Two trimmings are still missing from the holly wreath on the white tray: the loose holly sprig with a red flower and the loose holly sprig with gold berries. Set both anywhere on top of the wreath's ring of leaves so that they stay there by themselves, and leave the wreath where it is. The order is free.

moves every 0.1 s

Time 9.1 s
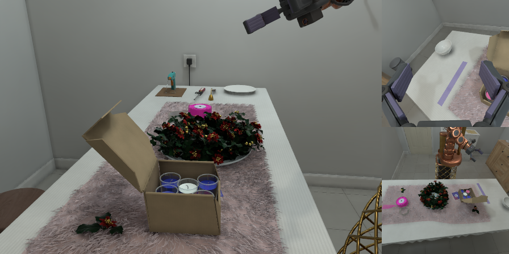C520 R532501388425529440450535579096e624444435

R500500500500500500464
R496505498499502496500
R491514494498505490500
R485525489497508486500
R481532485497511483500
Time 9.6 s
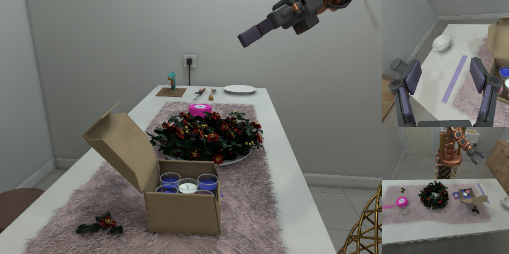C520 R527508385426538445462544581068e619445435

R478538483496513480500e468507481
R478539483497515480500
R477538483497517481500
R477539483498519481500
R478540483498521482500
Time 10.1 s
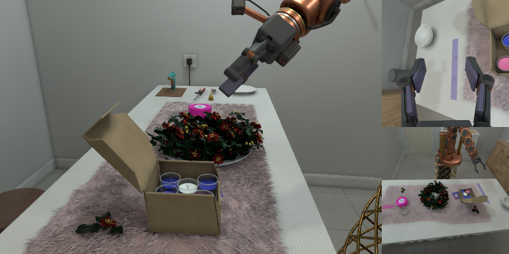C520 R514529377430561462503556583060e601449422

R478539483499522484500
R480540485499522485500
R481540487499523487500
R482540489500524488500
R484540491500525489500e474524452
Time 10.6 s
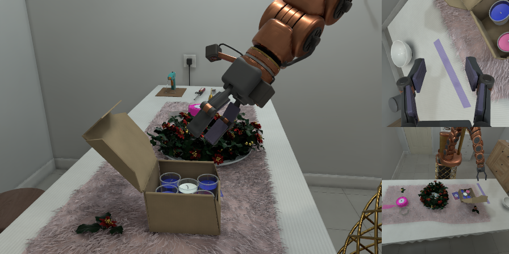C520 R504549370438578486548551571060e585457396

R485540493500525491500e474527459
R485539495500525493500e475529463
R488540497500526493500e473532466
R489539500500526494500
R491540501501526494500
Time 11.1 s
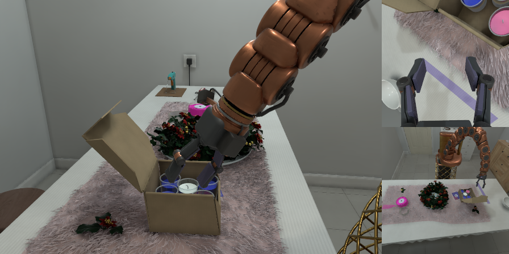C520 R497570369450586511581542541060e570473380

R491539502500526495500
R493539504500526497500
R495540506500526497500
R496535506500524498500
R497529506499521498500
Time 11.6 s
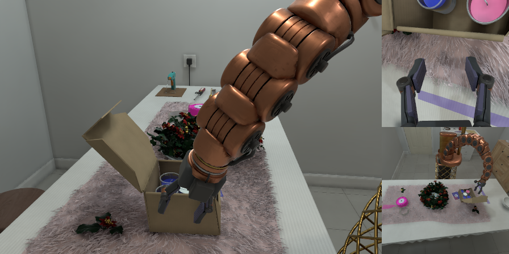C520 R494589372466590529594535501060e558491370

R499519505500514499500
R500509502500506500500
R500501500
hold
hold
R500506506
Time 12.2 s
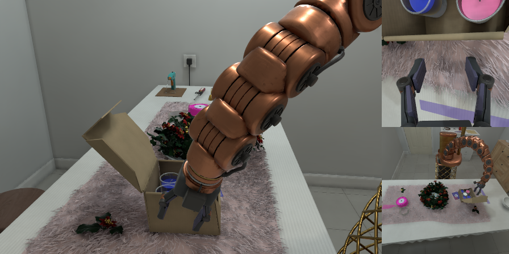C520 R493593373470590532594534492060e555496368

R500511512
R500514515500501500500
R500512516
R501508517
R502504519500501500500
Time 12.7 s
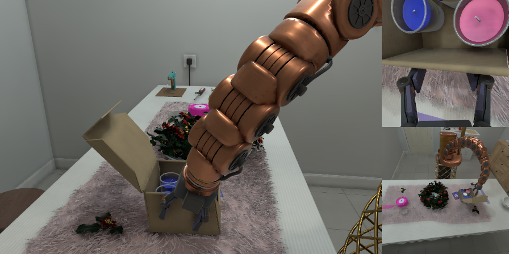C520 R493598380470590532593535492060e553499373

R503501520500502500500
R502501520500503499500
R501500517
R501500513
R501500509500501500500
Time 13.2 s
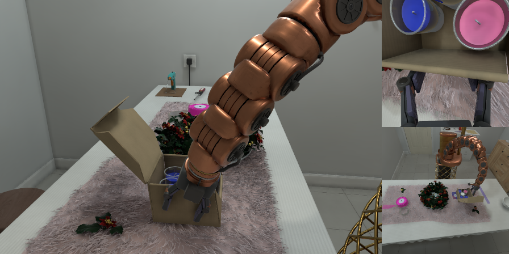C520 R494599388471590533593534489060e552498379

hold
hold
R497497491504495499500
R494494480507489497500
R489492471509485496500
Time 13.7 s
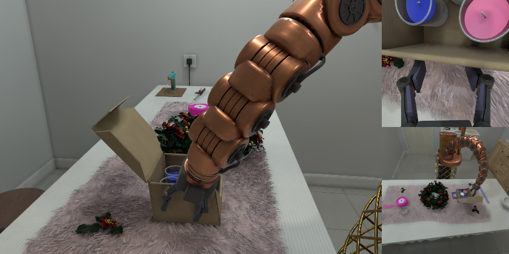C520 R493598385470589535594533497060e552499375

R486491471510484496500
R482493474511483497500
R476492479511482497500
R472494487511482497500
R471495494511482497500
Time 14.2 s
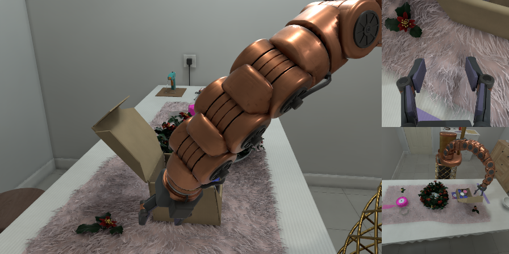C520 R483594374466584541592522531060e551506364

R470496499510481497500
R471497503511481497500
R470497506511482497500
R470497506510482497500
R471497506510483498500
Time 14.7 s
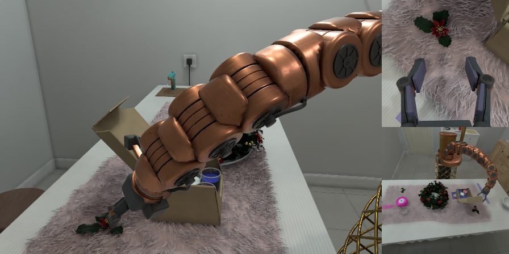C520 R467592374458580544578507562060e545516364

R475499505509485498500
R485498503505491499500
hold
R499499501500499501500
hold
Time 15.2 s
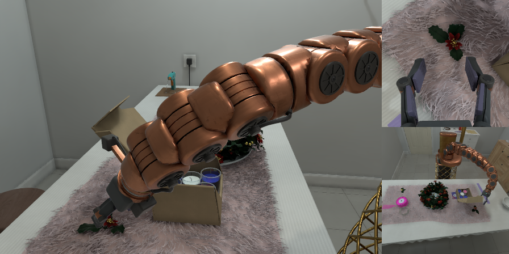C520 R461591375454577544569500573060e543521365

hold
hold
hold
R495504507504501503536
R490508515508502505500
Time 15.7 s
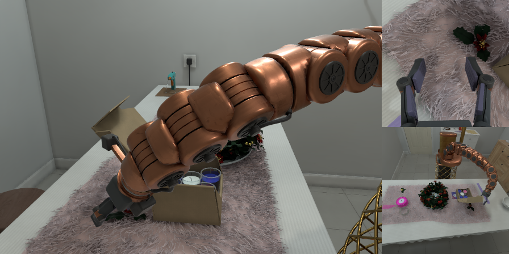C520 R460591377452575545569500573060e543522365

R487511520510502507500
R486510523511503508500
R486513524512503508500
R485514524513503509500
R490514523510502508500
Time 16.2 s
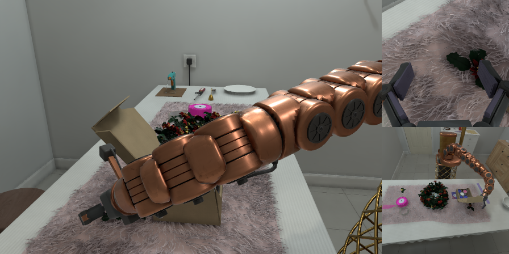C520 R453598388447559561573495568096e541542364

R496518520506501505500
R502519517e497509510
R504518511e498500510
R505512510
R505511506
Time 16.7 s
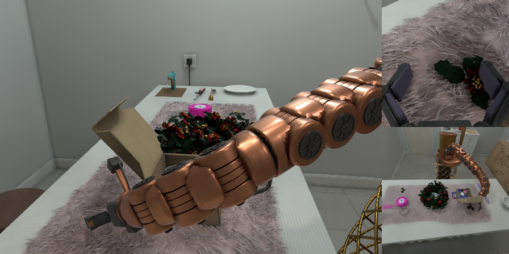C520 R453606396445553565574494567096e540548368

R503507504
hold
hold
hold
R498502496
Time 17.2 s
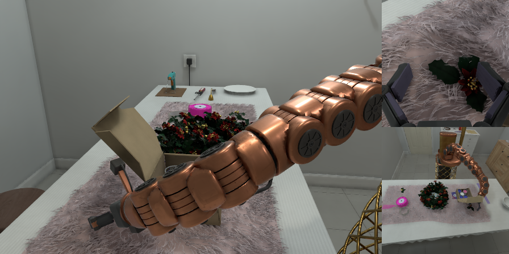C520 R454607397445553565574493567096e540547369

R496501493
R493501489498498501500
R493502487498496501500
R494502484498494500500
R494502481498493500500
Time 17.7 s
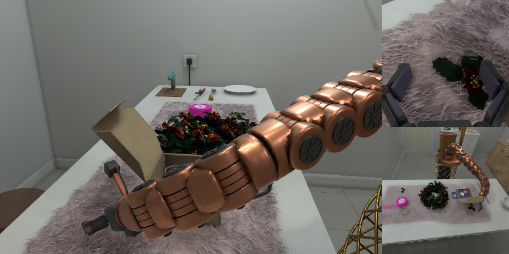C520 R451607392443554562570493571096e540549367

R494502480498493500500
R494502480497493499500
R494502480497493499500
R495502482498494500500
R496502484498495500500
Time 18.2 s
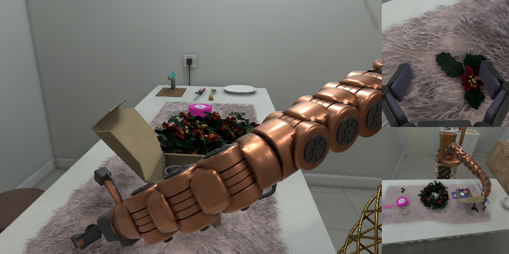C520 R448606382437556553561494579096e541549366

R497501487498496500500
R501496492498497500500
R505491496498499500500
R509486499496501497500
R510483499493502494500
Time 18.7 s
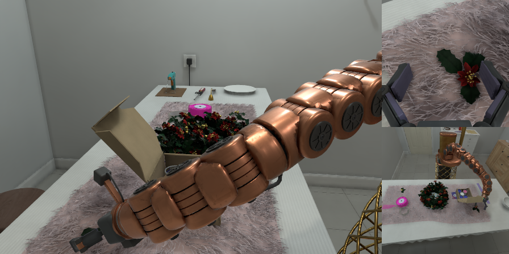C520 R450604378436559549558496581096e542541365

R512485501490502490500
R512487500488502488500
R512488500487503486500
R512491498488503487500
R507493498492501492500
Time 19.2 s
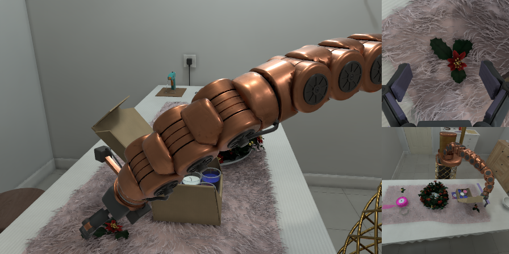C520 R456598378451578538561500579096e540525371

hold
hold
R500499500500501499500
hold
hold
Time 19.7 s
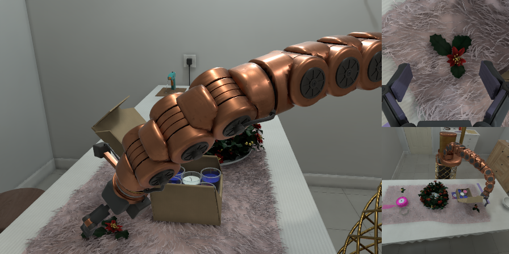C520 R457597378454581536562500579096e539524372

R503507508497500496464
R505515514494501493500
R504520515495501494500
R501520510497500496500
R499518506
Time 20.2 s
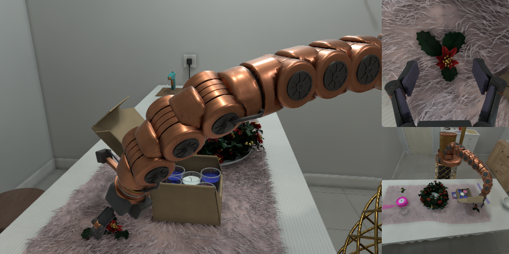C520 R458604383460586531562500578075e537527377

R499513504
R500507500
R500502500
hold
hold
R500500500500500500472
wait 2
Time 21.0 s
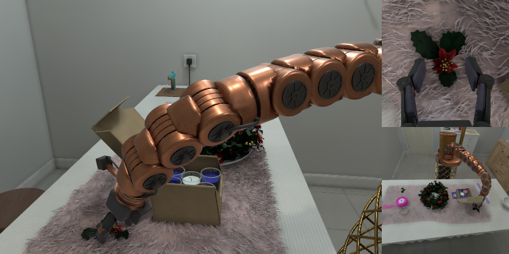C520 R458608384461587531562500578060e536530378

hold
hold
hold
hold
hold
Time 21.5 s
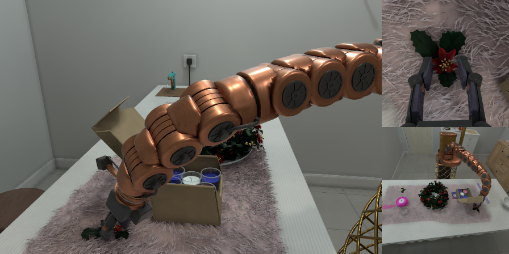C520 R458608384461587531562500578037e536530378

hold
hold
R500499500
R503492495
R507484489
R514476484
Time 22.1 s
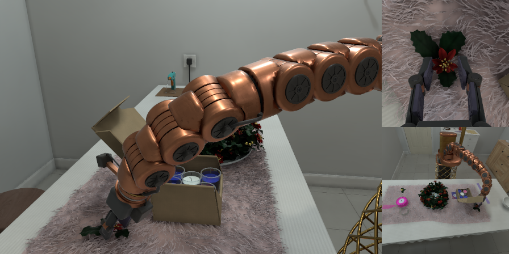C520 R459604381460586531562500579037e537526377

R519472483
R526465481500502499500
R531464480501503499500
R535462481
R536461485502503499500
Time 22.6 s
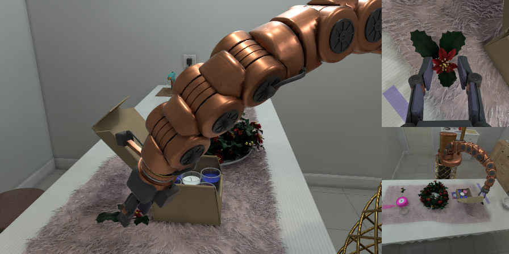C520 R473588372460586532563500578037e547504369

R540462494502503498500
R541464505502503498500
R537468520501503498500
R532475534501503497500
R526483545501503497500
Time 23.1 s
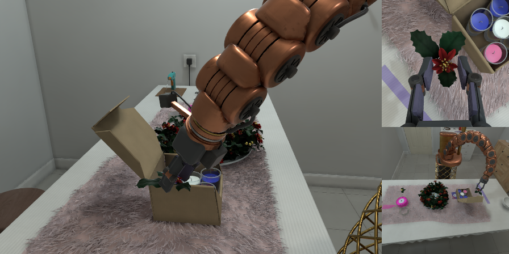C520 R493571377462586535566498575037e563481370

R521487551502503498500e507476540
R516491554502503499500e504481543
R515493558502503499500
R511493560502503499500
R506493557502503499500
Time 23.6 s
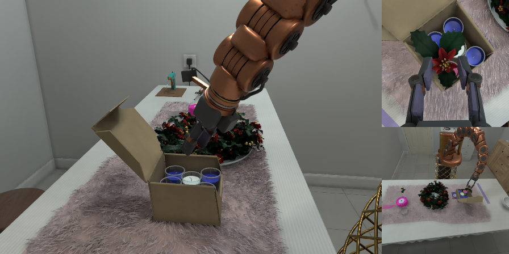C520 R501566404465585539569495572037e566471390

R504496558
R502497558501502499500
R499496557502503499500
R497497557502503500500
R495499556502502500500
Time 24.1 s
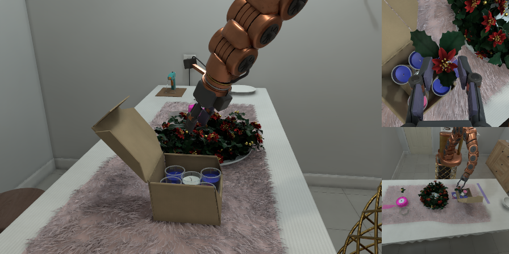C520 R502565434468585543572492569037e565469411

R494501557501502500500
R492503556501502500500e493506534
R490504555502502501500e491509532
R488507554502502501500e490513533
R488509552502502500500
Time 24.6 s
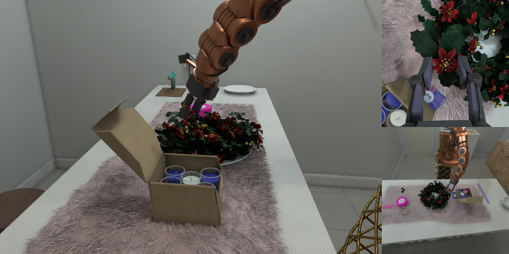C520 R498566463471584545574491566037e561473431

R487508548502502500500
R488506542502501501500
R490506534502501501500
R492505527
R495503515
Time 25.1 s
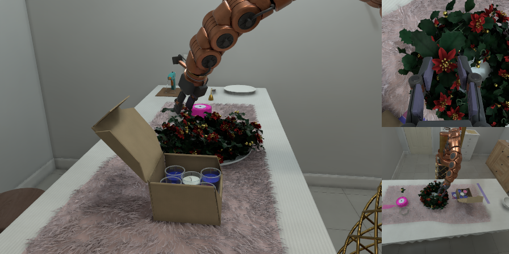C520 R493570484473584547576489564037e557481444

R497500505501500501500
hold
hold
R500500499
R500504498
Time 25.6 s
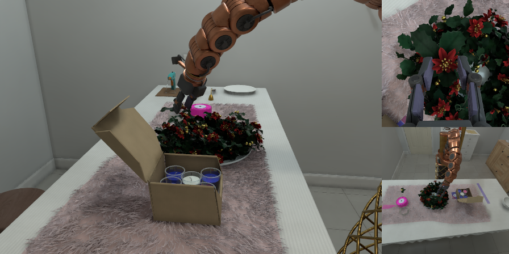C520 R492570486472583548576489564037e557482444

R499510498
R499515497
R499516497500500501500
R500515498
R501513499
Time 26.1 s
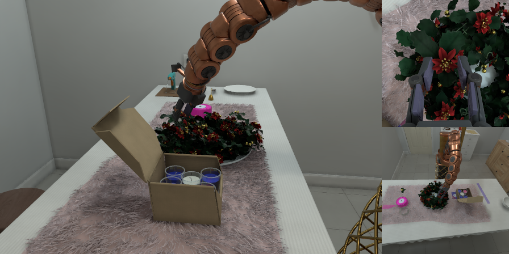C520 R492576484471583548577489563037e555486443

R501511500
R500508500
R500505500
hold
hold
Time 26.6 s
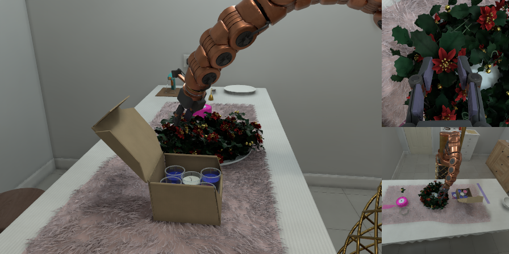C520 R492580484471583548577489564037e554488444

R500500500
hold
R500500500500500500523
R500500500
hold
hold
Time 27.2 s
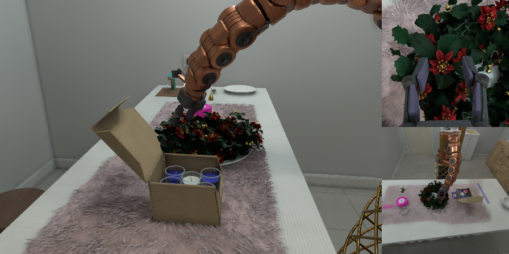C520 R492580484471583548577490564055e554488444

hold
hold
R500498500
R501490498
R503480495
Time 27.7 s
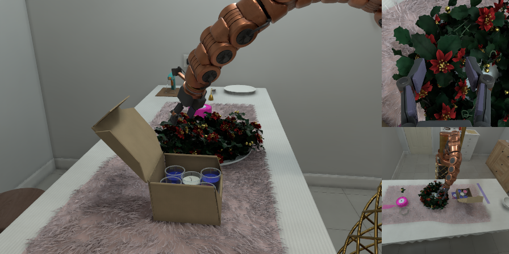C520 R492578484471583548577490564060e554487443

R506469492500501500500
R509465495499503500500
R518471512499505500500
R528482531499507500500
R533492544499508501500e520488530
